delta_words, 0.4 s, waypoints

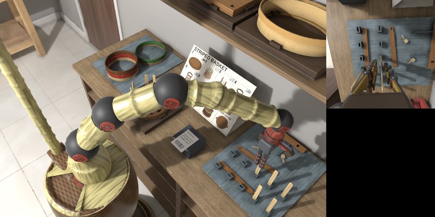R 384 1075 601, 0 100 0, 77 0 63, 22. Base. Camera 1223, -2 77 64, 100 3 0

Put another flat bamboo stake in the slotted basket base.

R down 4 tipaway 0 close 22
